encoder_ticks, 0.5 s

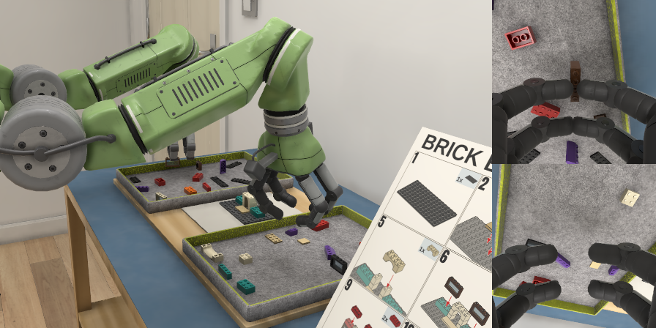R joints 8 -24 87 51 54 -129 -75, 522 -229 101, 22 10 -97, -42 91 0, 24, tips 18 -20 130, 18 20 131, -18 20 130, -18 -20 131. L joints 7 -10 72 48 55 -141 -56, 515 253 54, 0 0 -100, 24 97 0, 2, tips 19 10 131, 18 -9 131, -18 -6 130, -18 5 130. Torso joints 664. Base. Camera 113 -865 425, 43 85 -31, 89 -45 1
2145,1773,3042,2630,2663,585,1197,24,18,-20,130,18,20,131,-18,20,130,-18,-20,131,2131,1934,2865,2596,2674,440,1407,2,19,10,131,18,-9,131,-18,-6,130,-18,5,130,664,0,0,2048

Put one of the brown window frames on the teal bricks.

2145,1773,3042,2630,2663,585,1197,24,18,-20,130,18,20,130,-18,20,130,-18,-20,130,2124,1937,2882,2584,2687,423,1413,0,19,4,128,18,0,126,-18,0,126,-18,-1,126,664,0,0,2048
